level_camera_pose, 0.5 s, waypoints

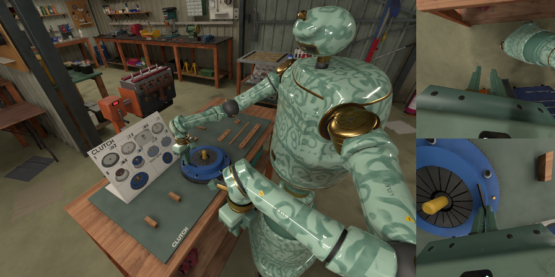R -151 661 712, 5 100 -8, -59 -4 -80, 5. L 51 542 293, 0 100 0, 78 0 62, 21. Base. Camera 750, -4 59 80, 100 7 0
R462665428505600492441496420005 L513635323500600500578500562021 B500500500

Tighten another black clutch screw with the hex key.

R460666426502600490420496440000
